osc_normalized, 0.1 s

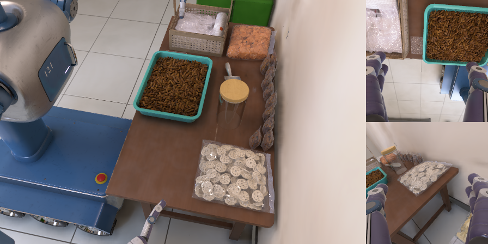R 585 -321 575, 59 77 -23, 73 -64 -26, 126, tips 0 -75 146, 12 74 147, -12 74 147. L 456 452 724, -3 0 -100, 0 -100 0, 126, tips 0 75 145, 12 -74 147, -12 -74 147. Camera 645 -551 1344, -12 59 -80, 98 20 0

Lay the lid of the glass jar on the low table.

[-0.006, -0.010, -0.004, -0.002, 0.006, -0.006, -1.00, 0.000, 0.000, 0.000, 0.000, 0.000, 0.000, 0.000, 0.000, 0.000, -0.007, 0.005, 0.000, -0.004, 0.005, 0.004, -1.00, 0.000, -0.006, 0.000, 0.000, 0.006, 0.000, 0.000, 0.006, 0.000]
